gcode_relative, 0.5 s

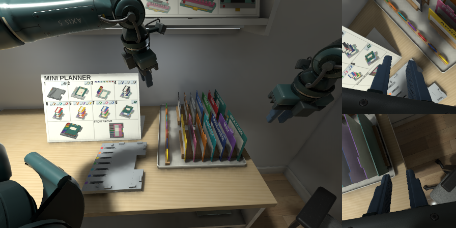R 567 -73 227, 34 14 -93, 40 -92 1, 24. L 474 326 306, 38 15 -91, -43 -85 -32, 24. Base. Head 28 35. Camera 107 41 490, 72 38 -57, 47 -88 0

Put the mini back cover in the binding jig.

T1 G91 G1 X27.4 Y70.1 Z-24.5 A0.0 B0.1 C5.4 S23.5
T2 G91 G1 X-5.6 Y86.5 Z-31.0 A-17.0 B-9.5 C41.5 S23.9
